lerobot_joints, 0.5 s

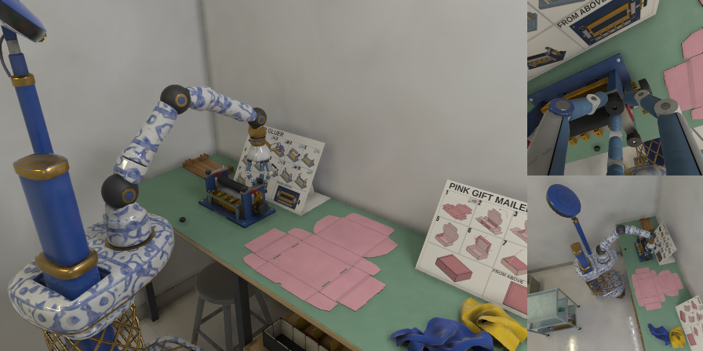R joints 12 40 -12 80 9 61 133, 567 -187 153, 0 0 -100, -93 -36 0, 27, tips 0 -20 146, 18 11 147, -20 12 148. Torso joints 517. Base. Camera -745 -1068 915, 75 50 -43, 53 -85 -6
{"j1.pos": 12.2, "j2.pos": 40.0, "j3.pos": -12.5, "j4.pos": 80.3, "j5.pos": 9.1, "j6.pos": 60.8, "j7.pos": 132.7, "grip.pos": 19, "thumb_x.pos": 0.0, "thumb_y.pos": -19.9, "thumb_z.pos": 146.3, "index_x.pos": 18.1, "index_y.pos": 11.0, "index_z.pos": 146.8, "middle_x.pos": -19.8, "middle_y.pos": 12.1, "middle_z.pos": 147.7, "t1.pos": 516.8, "forward.pos": 0.0, "left.pos": 0.0, "turn_left.pos": 0.0}

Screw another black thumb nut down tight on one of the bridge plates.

{"j1.pos": 22.1, "j2.pos": 39.7, "j3.pos": 2.8, "j4.pos": 80.3, "j5.pos": -2.0, "j6.pos": 60.4, "j7.pos": 75.7, "grip.pos": 23, "thumb_x.pos": 0.0, "thumb_y.pos": -23.1, "thumb_z.pos": 146.4, "index_x.pos": 20.4, "index_y.pos": 12.1, "index_z.pos": 146.8, "middle_x.pos": -20.8, "middle_y.pos": 11.8, "middle_z.pos": 146.4, "t1.pos": 517.8, "forward.pos": 0.0, "left.pos": 0.0, "turn_left.pos": 0.0}
